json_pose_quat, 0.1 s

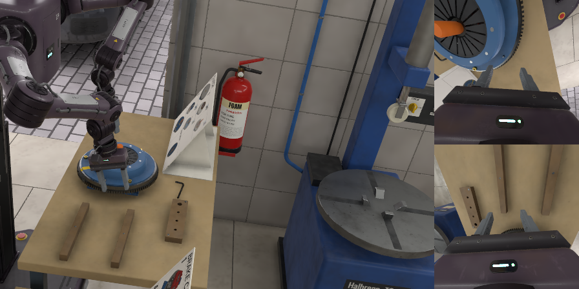R 406 -245 142, 27 -6 -96, -96 -2 -27, 60. L 306 118 137, 15 3 -99, -83 55 -11, 60. Base. Camera 644 -1544 1119, 3 86 -51, 99 5 15
{"right": {"position": [0.406, -0.245, 0.142], "rotation": [0.072, -0.705, 0.696, -0.118], "gripper": 0.060}, "left": {"position": [0.306, 0.118, 0.137], "rotation": [0.075, -0.475, 0.877, -0.025], "gripper": 0.060}, "base": [0.000, 0.000, 0.000]}

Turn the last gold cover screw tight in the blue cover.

{"right": {"position": [0.398, -0.286, 0.148], "rotation": [0.079, -0.763, 0.620, -0.168]}, "left": {"position": [0.330, 0.167, 0.141], "rotation": [0.105, -0.534, 0.838, -0.040]}}
